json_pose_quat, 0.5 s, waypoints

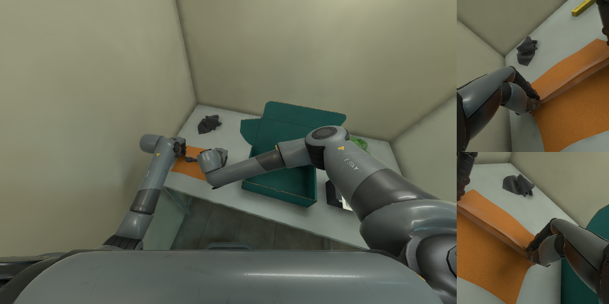R 511 53 44, 0 0 -100, 95 -30 0, 0, tips 17 38 124, 24 50 125, 6 49 125, -13 48 121. L 573 236 44, -1 -1 -100, -96 28 1, 0, tips 16 -37 124, 24 -50 125, 6 -49 124, -13 -48 121. Base. Head 0 54. Camera 123 0 684, 58 0 -81, 0 -100 0
{"right": {"position": [0.511, 0.053, 0.044], "rotation": [0.001, -0.807, -0.591, 0.000], "gripper": 0.000, "thumb": [0.017, 0.038, 0.124], "index": [0.024, 0.050, 0.125], "middle": [0.006, 0.049, 0.125], "ring": [-0.013, 0.048, 0.121]}, "left": {"position": [0.573, 0.236, 0.044], "rotation": [0.006, 0.599, -0.801, 0.001], "gripper": 0.000, "thumb": [0.016, -0.037, 0.124], "index": [0.024, -0.050, 0.125], "middle": [0.006, -0.049, 0.124], "ring": [-0.013, -0.048, 0.121]}, "base": [0.000, 0.000, 0.000], "head": [0.001, 0.949]}

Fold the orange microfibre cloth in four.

{"right": {"position": [0.514, 0.051, 0.100], "rotation": [0.002, -0.807, -0.591, -0.003], "thumb": [0.022, 0.074, 0.105], "index": [0.022, 0.029, 0.114], "middle": [0.006, 0.038, 0.119], "ring": [-0.012, 0.048, 0.121]}, "left": {"position": [0.574, 0.237, 0.100], "rotation": [0.004, 0.599, -0.801, 0.001], "gripper": 0.001, "thumb": [0.022, -0.074, 0.105], "index": [0.022, -0.028, 0.114], "middle": [0.006, -0.039, 0.119], "ring": [-0.012, -0.048, 0.120]}, "base": [0.000, 0.000, -0.001]}
